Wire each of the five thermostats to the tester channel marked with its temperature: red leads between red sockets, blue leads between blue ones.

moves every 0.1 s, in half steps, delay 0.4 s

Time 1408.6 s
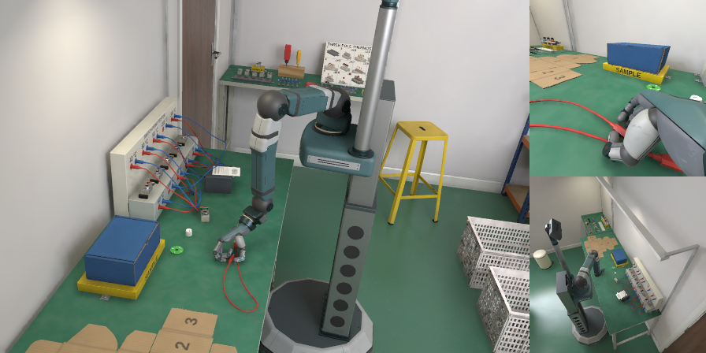C528 R492755573506579439401500489012t518528606i517566608m506544574e517628611

Ri501495501
Ri500495500
Ri500495500
Ri500495500
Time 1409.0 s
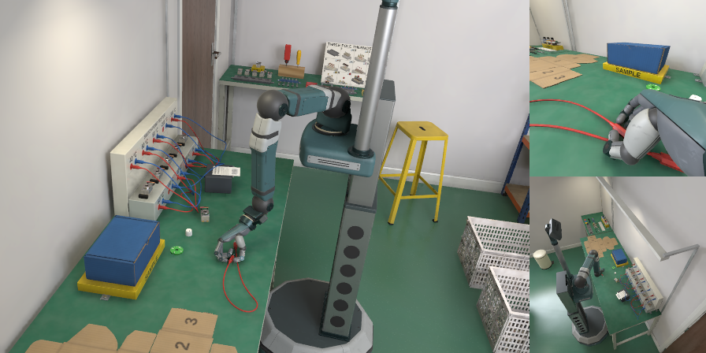C528 R492755573506579439401500489007t519530607i518560608m506544574e517628611

Rt499501499i500499499
Rt499504499i500497498m500500499
Rt500507498i501495497m500500497
R500502500510494501500t500507498
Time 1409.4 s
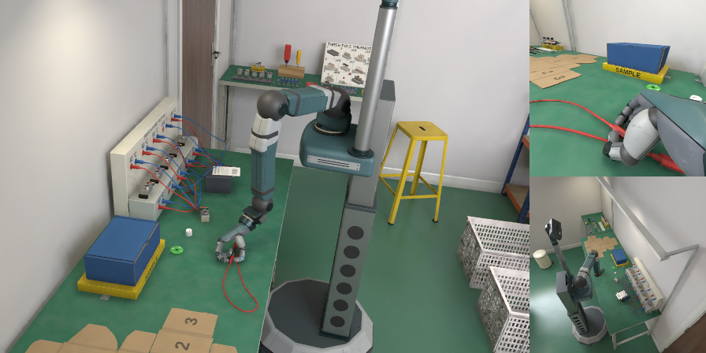C528 R492755573506579439401500490006t518529606i519555608m507544574e517628611

R499500498524482504500i501494497m500500497
R499500498536470508500t499505498i501493497m500500497
R499500498542460511500t499505498m500500497
R499500498546454514500m500500497
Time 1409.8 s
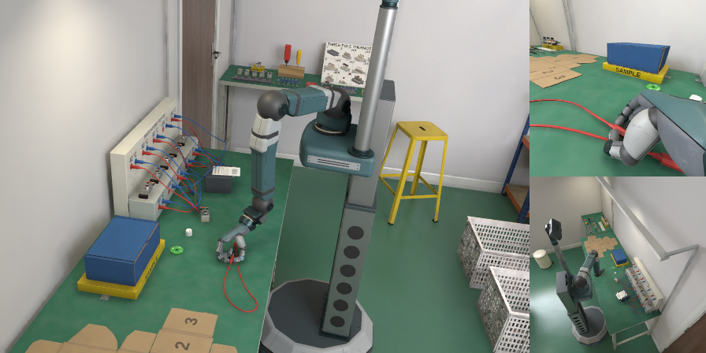C528 R492755573507579439401500489003t519531606i519555608m507544572e517628611

R501500497544450518500
R501500497539448521500t499505497m500500497
R501500497535446523500
R501502497535444526500
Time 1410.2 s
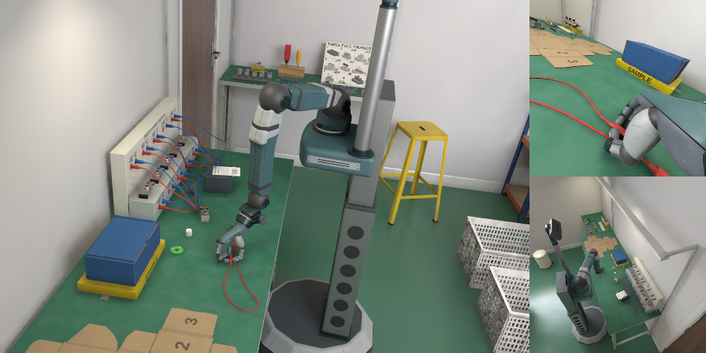C528 R492755574511592463405499468002t520533606i519555608m507544569e518622612

R503502498531444528500i502492496m500500497
R503500498526444531500
R503500498523444533500
R503502498520444537500m500501499
